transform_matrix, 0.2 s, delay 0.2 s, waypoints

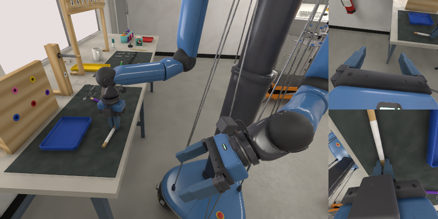R 391 -338 12, 0 0 -100, 55 -83 0, 11. L 460 66 158, 59 -57 -57, -75 -66 -11, 94. Base. Camera 663 177 489, -62 -54 -57, -68 73 4
right matrix: 0.833 0.553 -0.001 0.391 0.553 -0.833 0.000 -0.338 -0.001 0.000 -1.000 0.012; gripper: 0.011
left matrix: 0.306 -0.746 0.592 0.460 -0.490 -0.656 -0.574 0.066 0.817 -0.114 -0.566 0.158; gripper: 0.094
base: 0.000 0.000 0.000

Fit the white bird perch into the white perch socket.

right matrix: 0.824 0.566 0.000 0.392 0.566 -0.824 0.000 -0.338 -0.001 0.000 -1.000 0.016; gripper: 0.000
